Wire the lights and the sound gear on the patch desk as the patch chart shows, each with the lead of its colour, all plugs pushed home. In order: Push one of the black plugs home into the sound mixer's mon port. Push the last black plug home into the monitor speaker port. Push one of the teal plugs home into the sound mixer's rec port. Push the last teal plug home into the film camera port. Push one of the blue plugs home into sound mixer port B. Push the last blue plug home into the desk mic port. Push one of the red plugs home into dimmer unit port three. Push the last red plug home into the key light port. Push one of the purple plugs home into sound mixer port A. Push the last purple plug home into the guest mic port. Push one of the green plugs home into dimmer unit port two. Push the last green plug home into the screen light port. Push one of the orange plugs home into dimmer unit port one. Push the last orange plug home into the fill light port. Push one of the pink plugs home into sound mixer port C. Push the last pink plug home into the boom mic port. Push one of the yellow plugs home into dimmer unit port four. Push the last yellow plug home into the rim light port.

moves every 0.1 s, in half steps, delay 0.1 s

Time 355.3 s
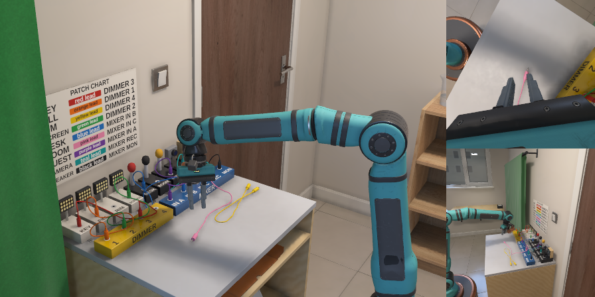C524 R482708600505593464401500488026

R494540501478544500500
R494542502478542501500
R496550502478538505500
R498556502478532504500
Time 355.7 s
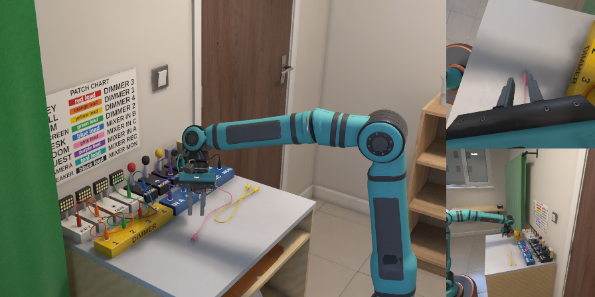C524 R481714600496589454400501509026

R500554502482522505500
R500548500486512503500
R502534500491504504500
R502520500
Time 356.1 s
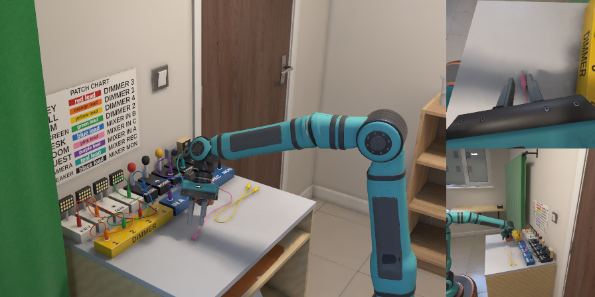C524 R480723601487583446403500524026

hold
R502500500500500500500
R502498500
hold
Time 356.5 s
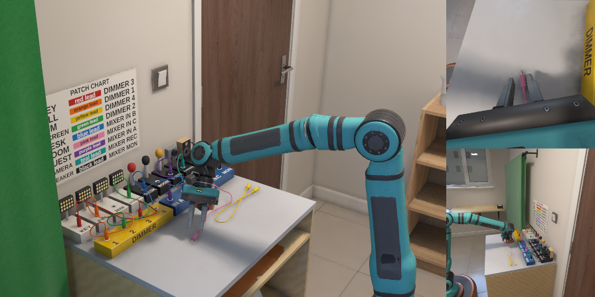C524 R480725600486582444403500524026

hold
R500510500500508500500
R500522500500516500500
R500534500500516500500
R500534500
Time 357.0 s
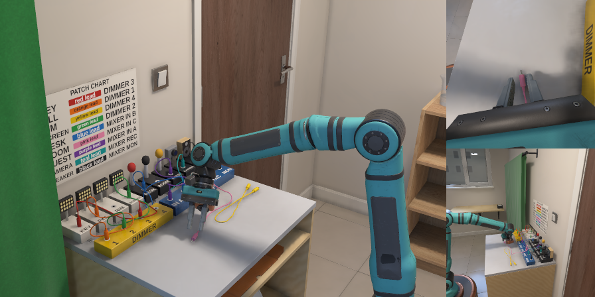C524 R480728601484582445404500528026

R502528499
R502518499
hold
hold
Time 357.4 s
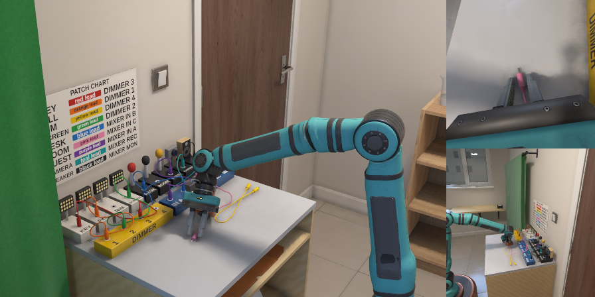C524 R479732601482582445405500531026

hold
R503498501
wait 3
R502498499500500500474
hold
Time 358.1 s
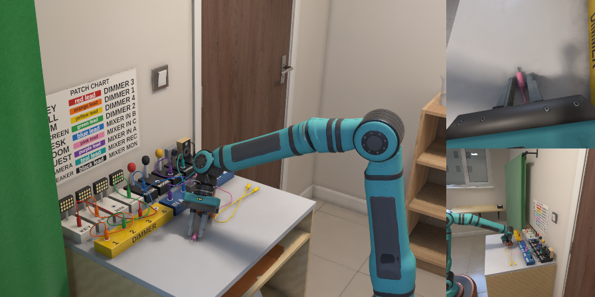C524 R480733601482582446405500531023

hold
hold
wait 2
R502472499504500501500
R502444499510500499500
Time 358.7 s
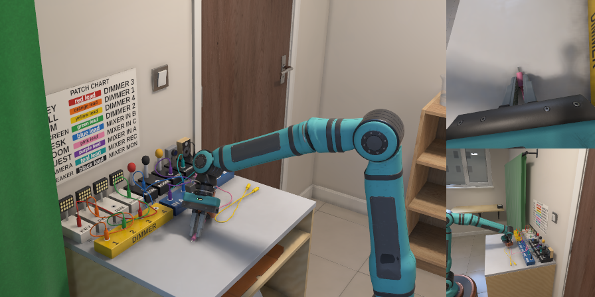C524 R479732601483582446405500531012

R501404502518498496500
R498380507525496492500
R492378521532490489500
R486390536538484488500
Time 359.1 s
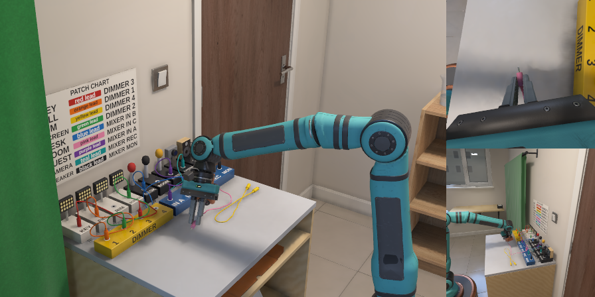C524 R479716602486589456404500529012

R478420553541478490500
R472446562539472491500
R470468569540470494500
R468480574540468496500
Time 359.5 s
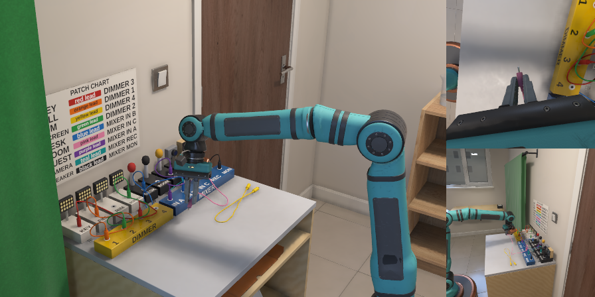C524 R475706610495596472402500518012

R467486574540468498500
R468486576540466497500
R467488574540466499500
R468488575540466501500
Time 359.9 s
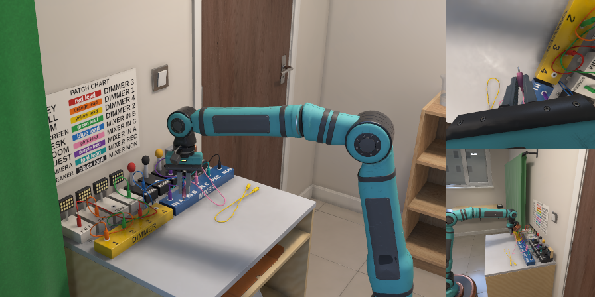C524 R469704623500600496400500497012

R468488575540468505500
R468488576540468507500
R467488577539466509500
R467488576539466510500
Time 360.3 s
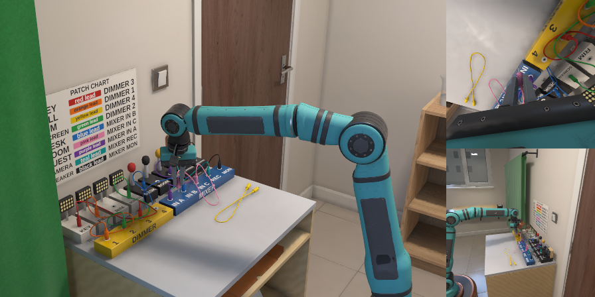C524 R464702635496598517402500479012

R466488577538466512500
R466488576538466514500
R466486575537466516500
R468486576536466517500
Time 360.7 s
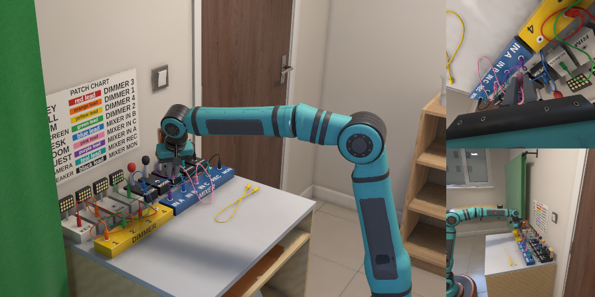C524 R458701646487593533407500464012

R468486577535468519500
R468486578534468521500
R466486577533466522500
R465488575534466525500
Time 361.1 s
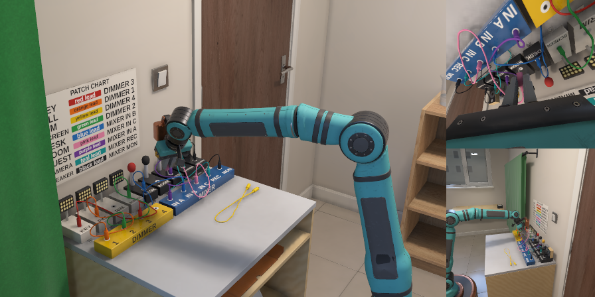C524 R452698660469582547416500445012

R465490575533466526500
R465494576531468525500
R467518574530468526500
R469544569526470525500
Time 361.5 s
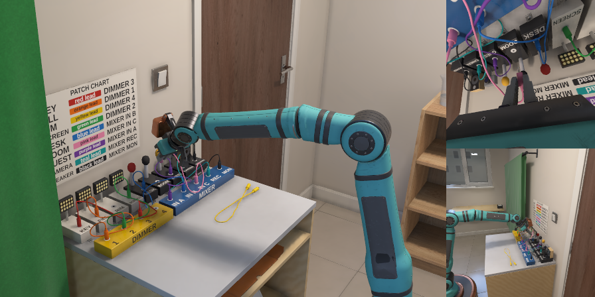C524 R446698672450568553427500431012

R479572552519476521500
R487586532512484516500
R495580515
R500564506
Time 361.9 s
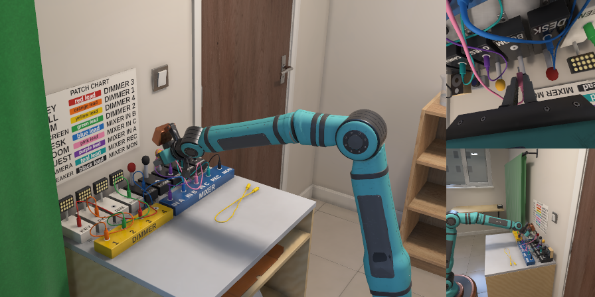C524 R442710679438558553435500424012

R503542500
R503524500
hold
R503504500
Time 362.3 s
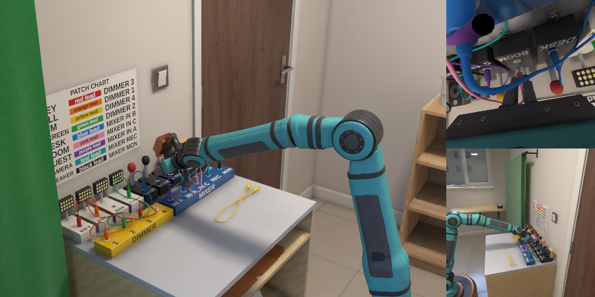C524 R442716679437558553436500424012

hold
hold
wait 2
R503502497
R503508497501500502500
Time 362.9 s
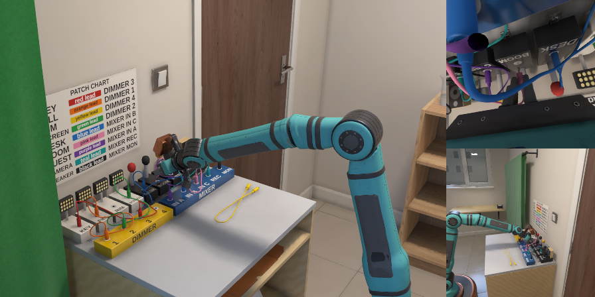C524 R442716679438558553436500424012

R503510497
R502510499
R502508499501500502500
R503508500
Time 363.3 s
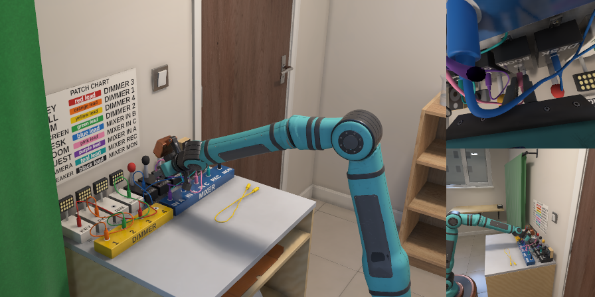C524 R442718679437557553436500424012

R503506500
hold
hold
hold
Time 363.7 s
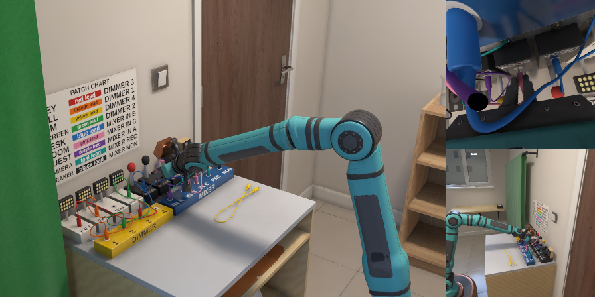C524 R442719679437556553436500423012

R502510499
R502520499
R502528499
R502528499
R503526500
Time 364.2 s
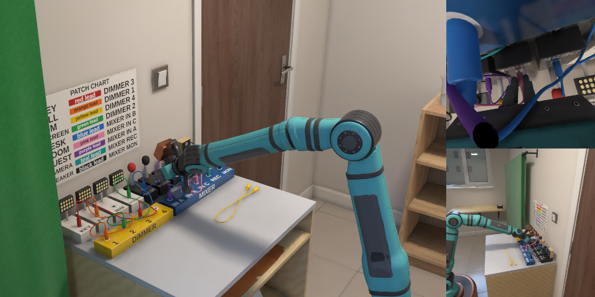C524 R442721679436555554436500423012

R503522500
R503518500
hold
hold
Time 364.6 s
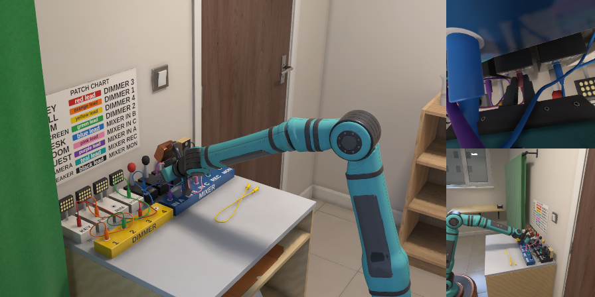C524 R442722679436555554436500423012

hold
R502506499
R502496499
hold
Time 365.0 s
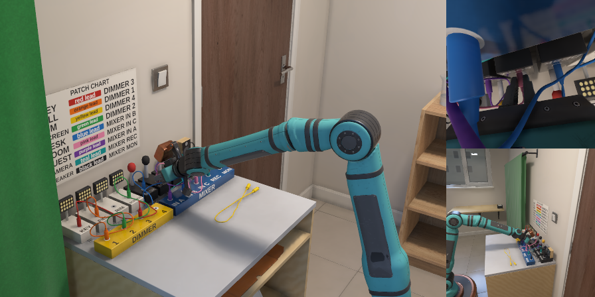C524 R442722679436555554436500423012

R503498500
hold
hold
R503498500500500500514
hold
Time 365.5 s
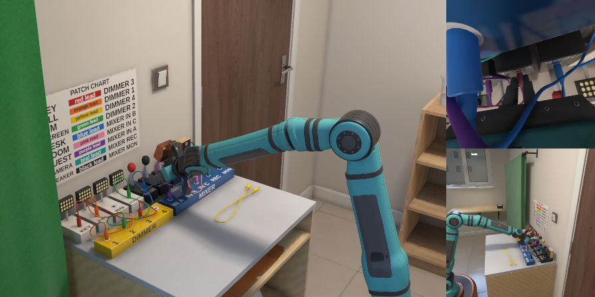C524 R442722679437556553436500423012

hold
hold
hold
hold
R515480487
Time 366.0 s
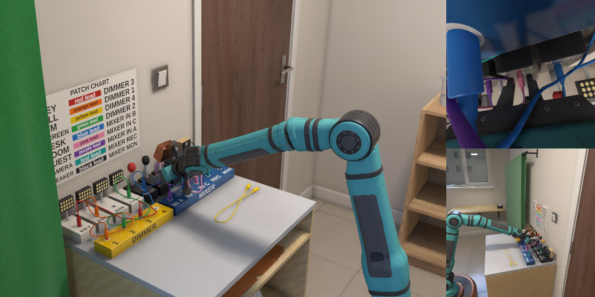C524 R442722679437557553436500423026

R528460477499500498500
R538430471495500494500
R538410473491500489500
R550406479485500482500
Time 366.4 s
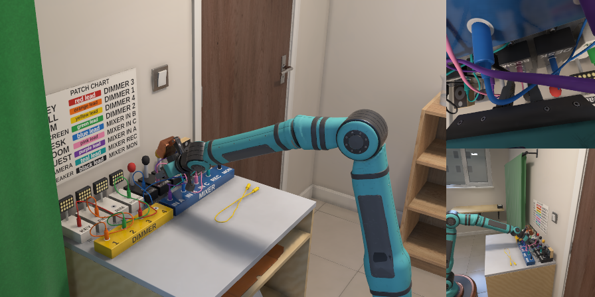C524 R447714676438559552435500424026

R575414481479498476500
R605426479474496470500
R627442476472494466500
R640454477472494466500
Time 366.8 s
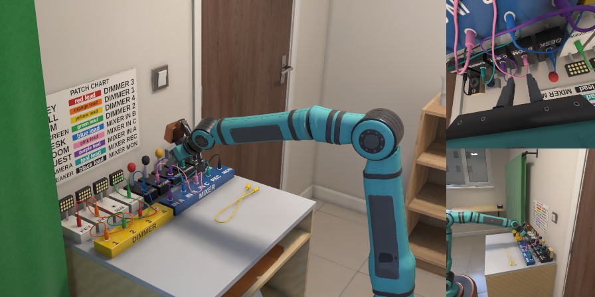C524 R461701673448573543436500423026

R644464477472494466500
R647468479472496466500
R649468479473496466500
R651470479473496465500
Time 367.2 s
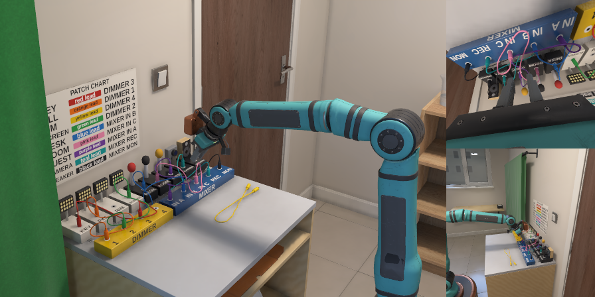C524 R481697669459586531439500421026

R651468480475496464500
R651468478475496464500
R652468479475496464500
R645470480476496463500
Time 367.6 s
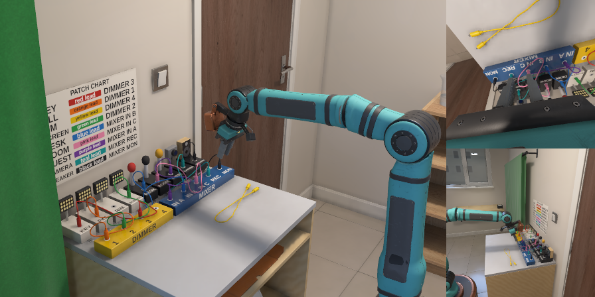C524 R507691665478596516441500419026

R631470484477498468500
R610476488482498471500
R586482491487500478500
R561488494491500484500
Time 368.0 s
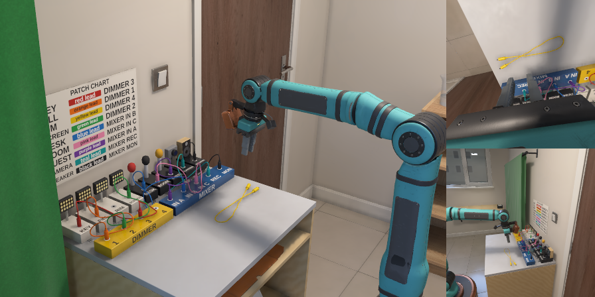C524 R525687663492600505443499418026

R538492495495500489500
hold
hold
R504498499
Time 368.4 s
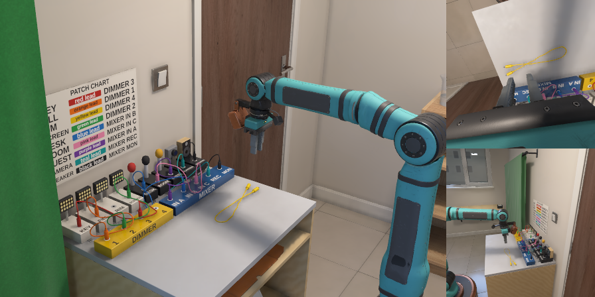C524 R530687662497600502443500418026

hold
hold
R504504502498492497500
R503510505497482495500
R505520511494470492500
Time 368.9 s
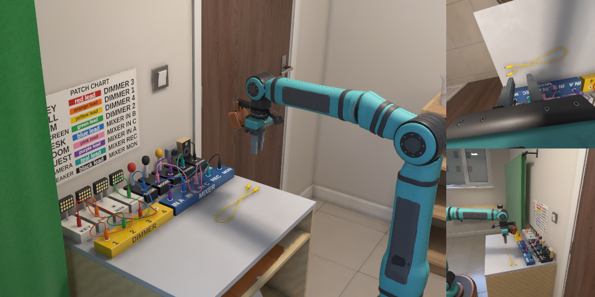C524 R530687663498600501446500416026

R504526514492462488500
R506530515494456485500
R506532517494452483500
R507532516495450483500
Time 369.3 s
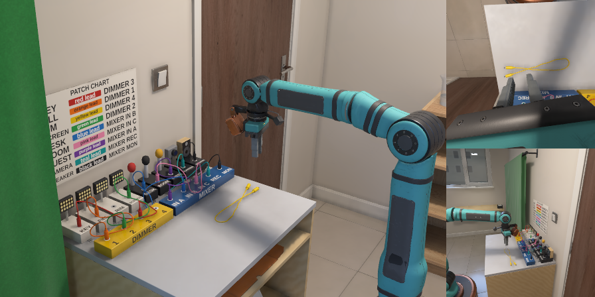C524 R531692665506600498466500406026

R506530517496452482500
R507530517497452482500
R506530517499452484500
R506530517500452484500
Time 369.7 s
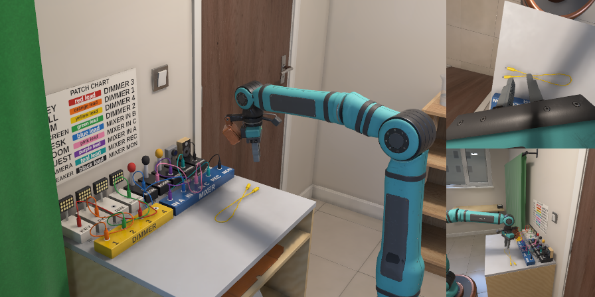C524 R532697668516599499493500400026

R505530516501452484500
R504532516502452482500
R505532516503452482500
R506530517504452482500
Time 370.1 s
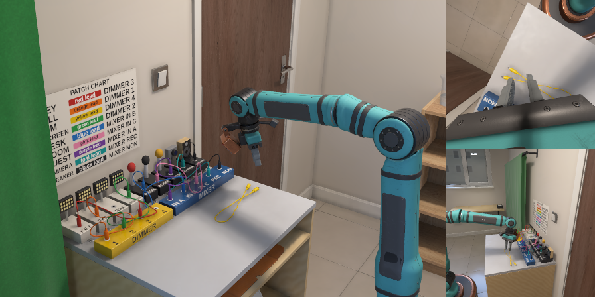C524 R532703671525597505520500402026

R507530518506452483500
R505530518506452485500
R502532518507452486500
R504530517508450486500
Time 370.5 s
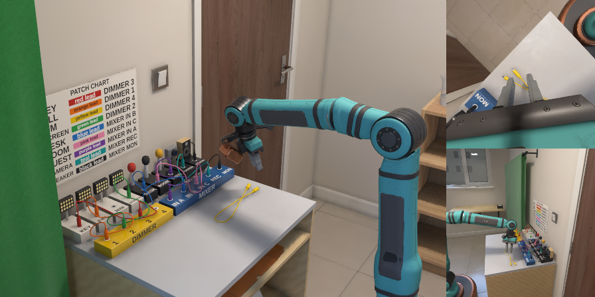C524 R533708674531594515545500411026

R504532515510450485500
R504532516511452486500
R504538515512454486500
R503544515514458486500
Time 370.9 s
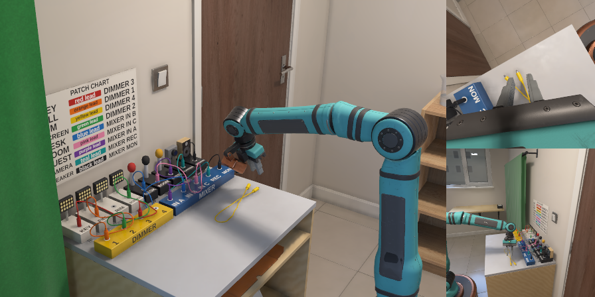C524 R533714677532590529567499426026

R503552511515464487500
R503554509514476489500
R501550504512486492500
R501536502509494495500
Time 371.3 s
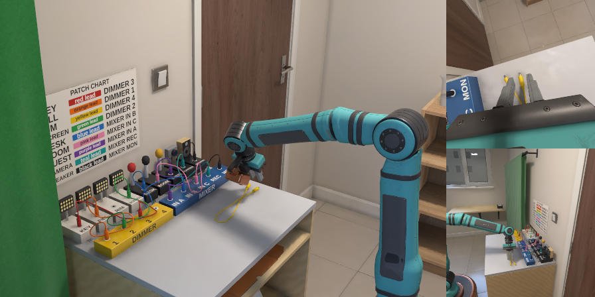C524 R533723679533585541578499438026

R502520499
hold
hold
hold
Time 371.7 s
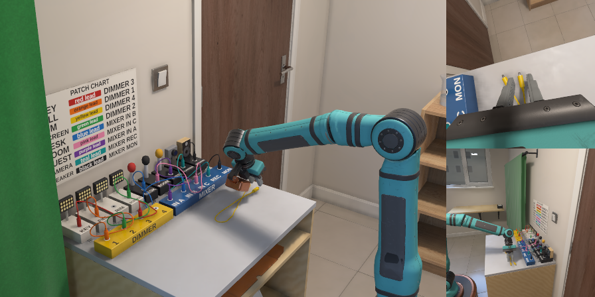C524 R533725679533584543579500439026

R500512500500496500497
R499526498500492500500
R499536498
R500538497
R499528498
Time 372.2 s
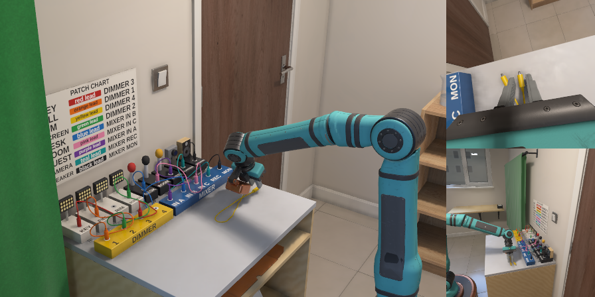C524 R533730679532584544581500441023

R502518499
R502508499
hold
hold
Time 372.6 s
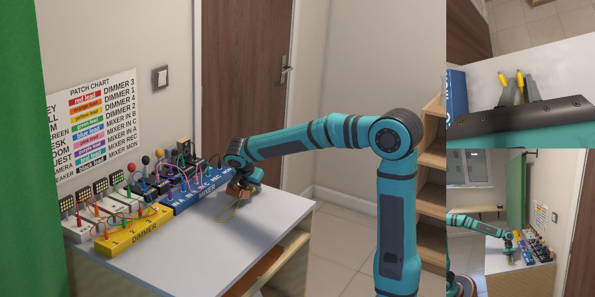C524 R533733679532584544581500442023

hold
R502498499500500500477
hold
hold
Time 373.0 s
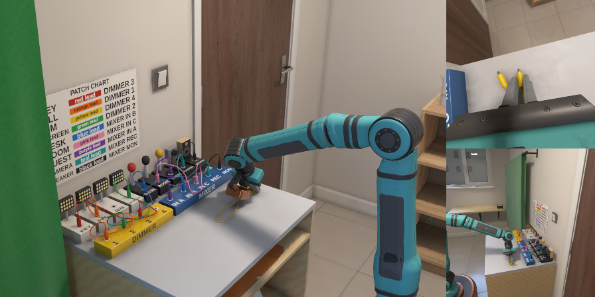C524 R533733679532584544581500442012

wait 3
R502474499494500505500
R499448498487500509500
R491422494478506518500
R482412488472514523500
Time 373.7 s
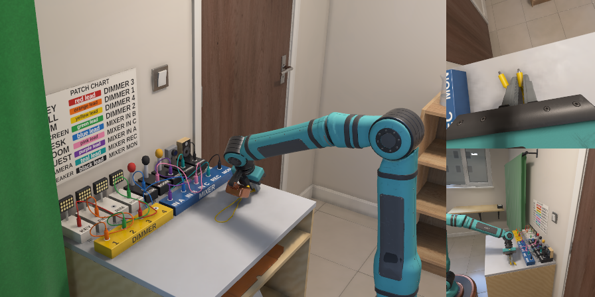C524 R532729678530586541581500442012

R468424479469524525500
R458442474471530525500
R449466469475536523500
R443480465477540523500
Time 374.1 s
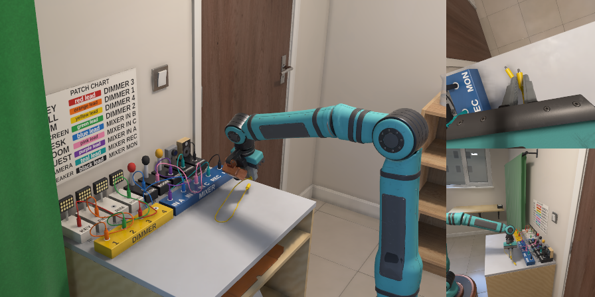C524 R528718676522594525575500434012

R441490463480542522500
R440492465481542524500
R442494464483540525500
R441492463484540526500
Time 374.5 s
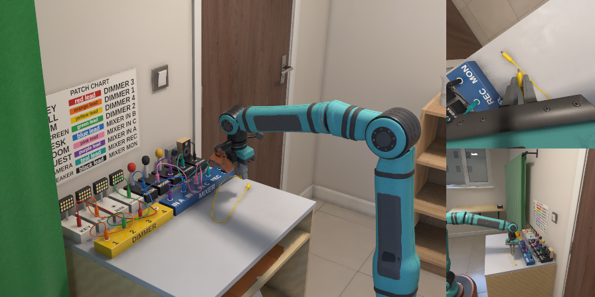C524 R517716670513599509556500417012

R441494463487540528500
R440492464489542528500
R440492464491542529500
R441492465490542528500
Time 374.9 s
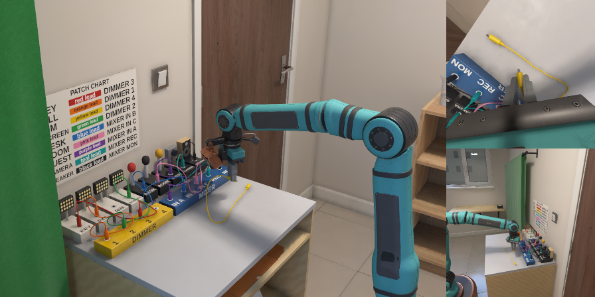C524 R508715664500600500535500406012

R440492465492542529500
R439492464494542529500
R440492464498542530500
R439492464499540530500
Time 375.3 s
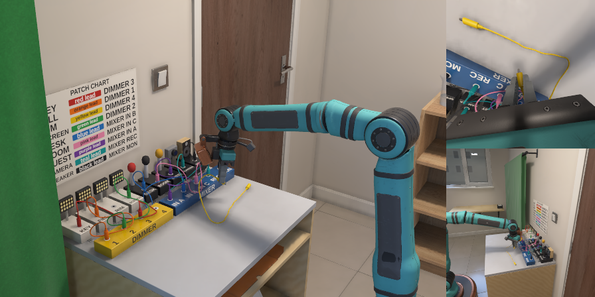C524 R499714659486599497515500401012

R439492466501540530500
R439492466501540530500
R439492465502542530500
R439492464504542530500
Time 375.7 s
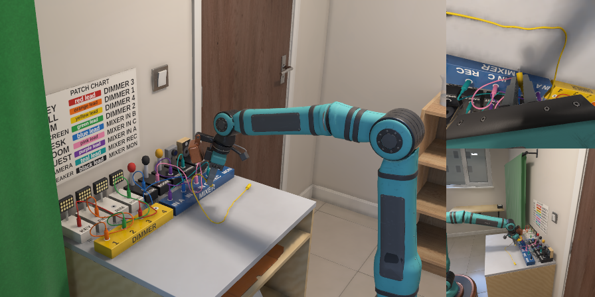C524 R487713653469595503490500401012

R439492466508542529500
R438492465510540529500
R440492466511540528500
R438490465511540528500
